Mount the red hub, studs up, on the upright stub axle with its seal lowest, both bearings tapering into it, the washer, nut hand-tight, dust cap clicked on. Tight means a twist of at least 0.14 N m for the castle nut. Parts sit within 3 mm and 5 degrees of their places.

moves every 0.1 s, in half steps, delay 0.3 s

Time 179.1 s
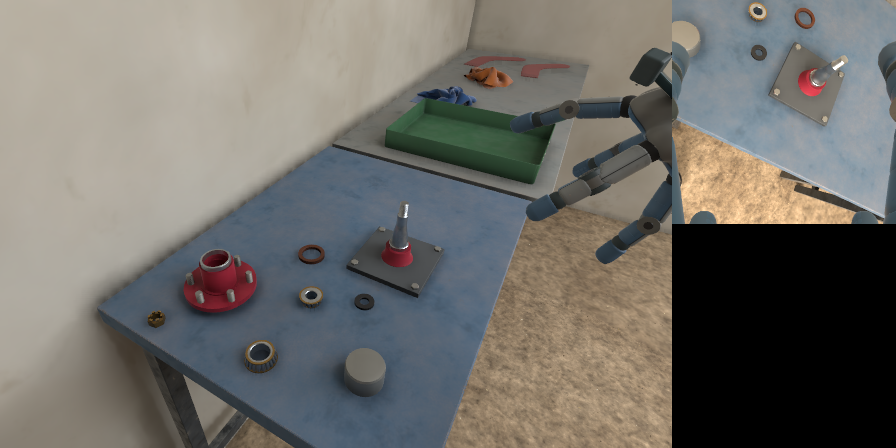C537 R573559350447577535567513573160t500407658i593500658m500593658r407500658e617514263

hold
B505500500
B518500500
B533500500
B545500501
B549500501
B547500501
B538500501
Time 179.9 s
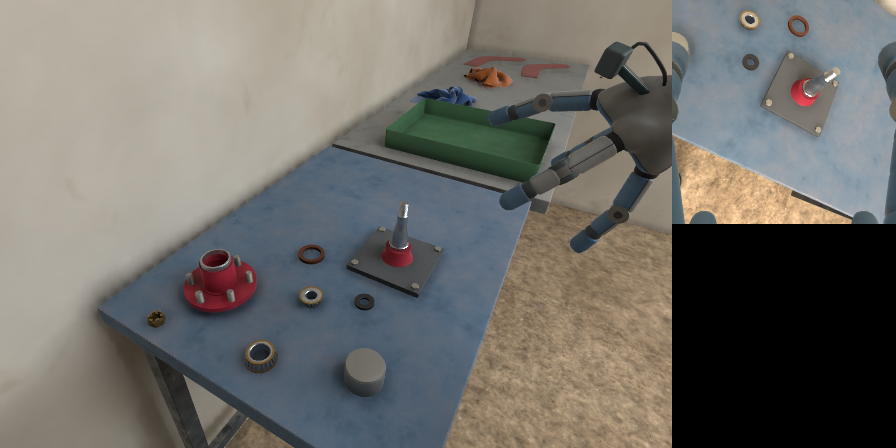C537 R565559357447577535567513573160t500407658i593500658m500593658r407500658e612514268

B524500500
hold
hold
hold
hold
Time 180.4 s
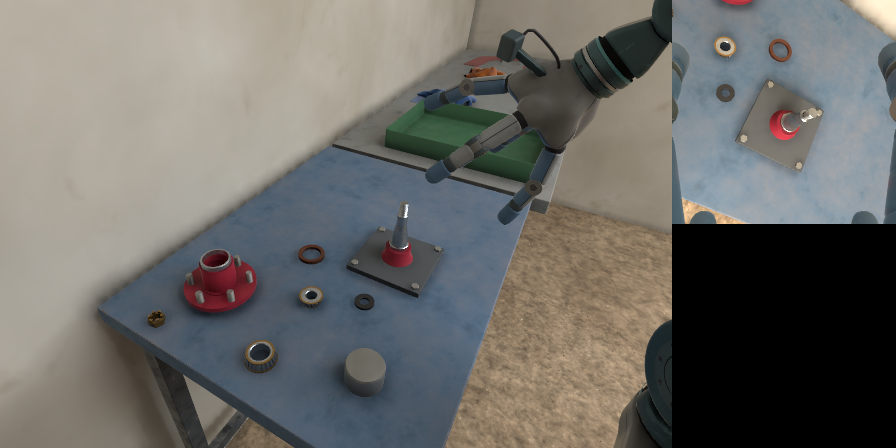C537 R549560370447577535567513573160t500407658i593500658m500593658r407500658e595514282

hold
hold
hold
hold
R490510506500504500500t500509500i491500500m500491500r509500500
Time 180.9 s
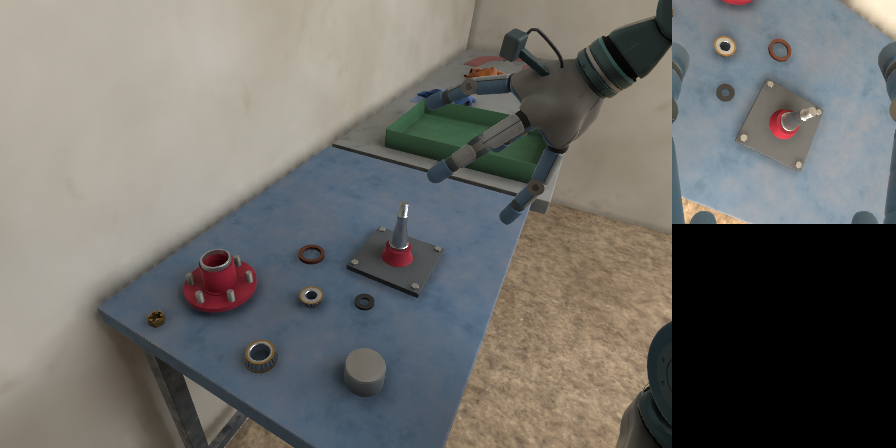C537 R550559370447577535567513573160t500407658i593500658m500593658r407500658e595514282

R477520511498508501500t500512500i488500500m500488500r512500500
R456534520496514501500t500511500i489500500m500489500r511500500
R442544527495520503500t500511499i490500499m500490499r510500499
R429554532495524503500t500511500i489500500m500489500r511500500
R421560537495526503500t500511500i489500500m500489500r511500500
R416564542495528503500t500512500i489500500m500489500r511500500
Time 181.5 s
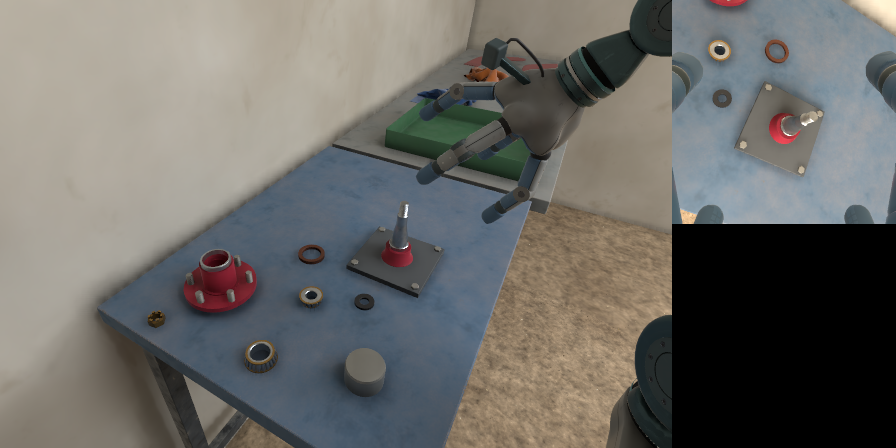C537 R546563372448577537571515569145t500418658i582500658m500582658r418500658e593515282

R414564541495528503500t500511500i489500500m500489500r511500500
R415564539495528503500t500511500i489500500m500489500r511500500
R417564540495528505500t500512500i489500500m500489500r511500500
R419566540495530505500t500512500i489500500m500489500r511500500
R419568538497530505500t500512500i488500500m500488500r512500500
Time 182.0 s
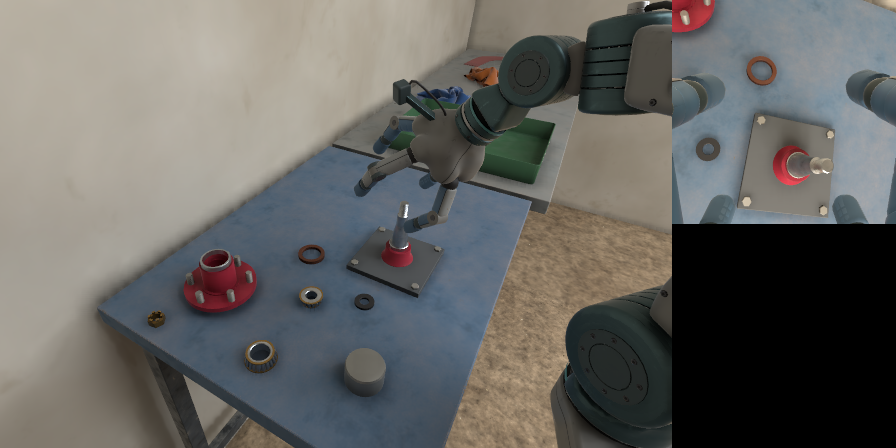C537 R525579383455578543584521550111t500436658i567500658m500567658r433500658e584514291

R419570536497528505500t500512500i488500500m500488500r512500500
R424574535497528505500t500512500i488500500m500488500r512500500
R435572532497526503500t500513500i487500500m500487500r513500500
R447566524499522504500t500513500i487500500m500487500r513500500
R463550516499516504500t500506500i487500500m500487500r513500500
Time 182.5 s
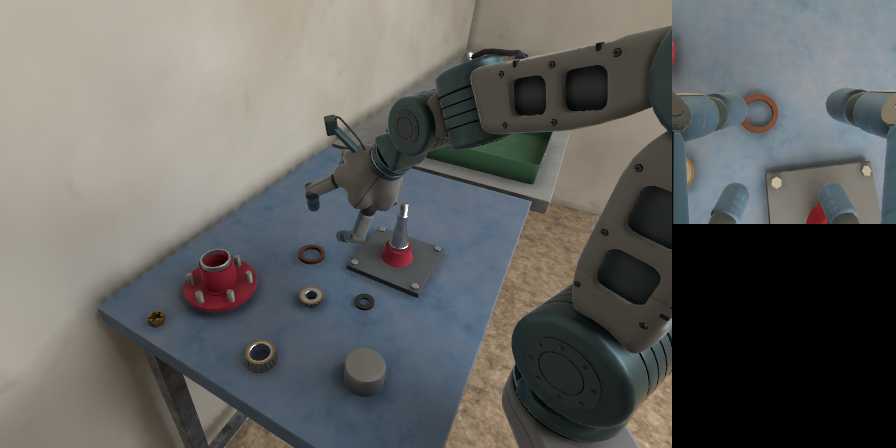C537 R504598393464579549593527525076t500454658i550500658m500550658r450500658e564512309

R477536509499510504500i498500499m500498499r502500499
R490518506t500509497i487500496m500487496r513500496
Rt500503500i495500500m500495500r505500500
R500500500t500508496i486500495m500486495r514500495
R500500500500502500500t500497501i501500501m500501501r499500501
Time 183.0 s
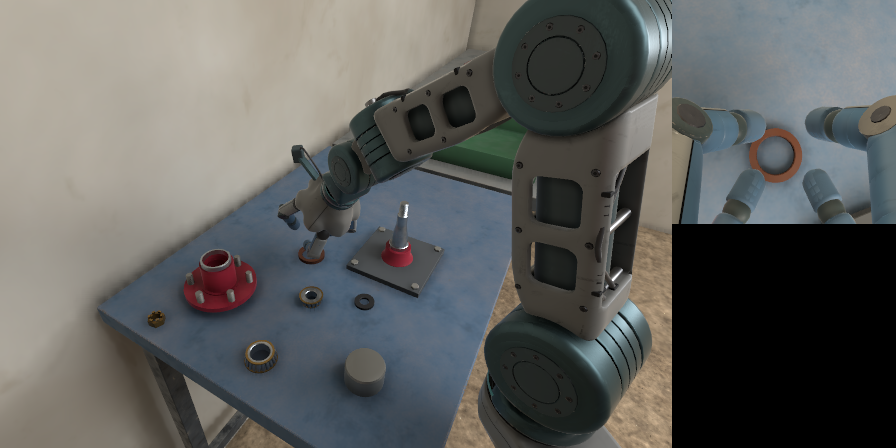C537 R492613399470580552595530508045t500469658i533500658m500533658r467500658e546515321

hold
Rr495500503
R500502500498500500500
R500508502489500493500i501500501m500501501e501506515
R499514504478498487500
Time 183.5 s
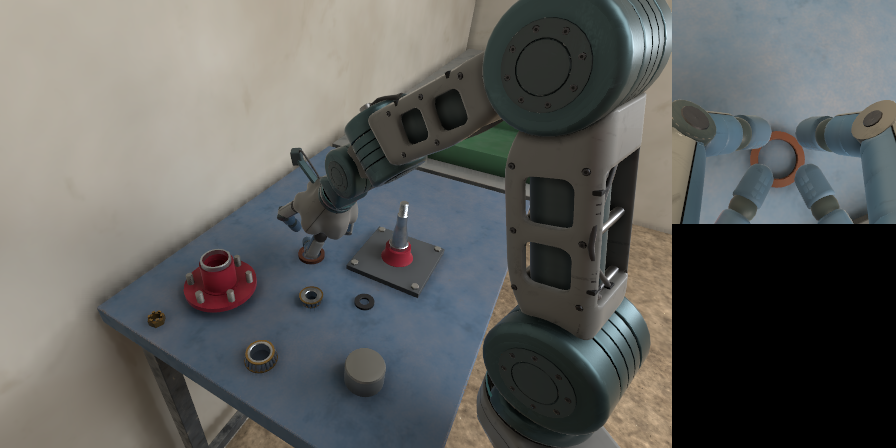C537 R492614400471580553595530507034t500473657i526500656m500526656r474500656e545516321

R501518506473498485500
R499520506471500483500
R499520506469500482500
R499520506469500482500
R499520506469500482500
